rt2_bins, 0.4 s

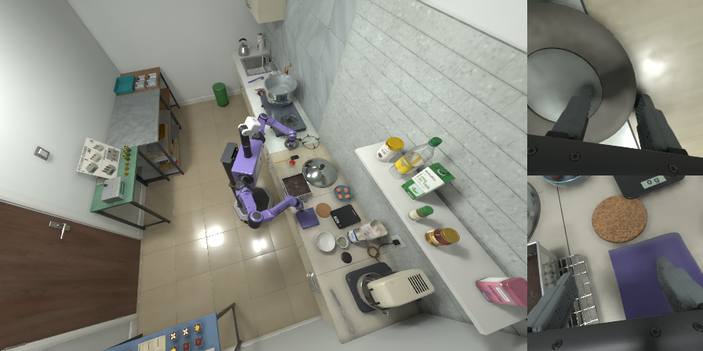R 566 -201 146, 65 23 -72, 35 -94 1, 94. L 351 490 12, 0 0 -100, -2 -100 0, 53. Base. Camera 392 -766 1553, -14 48 -87, 97 23 -4

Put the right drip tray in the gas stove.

0 128 128 128 128 128 128 0 128 129 129 128 128 128 207 128 128 128
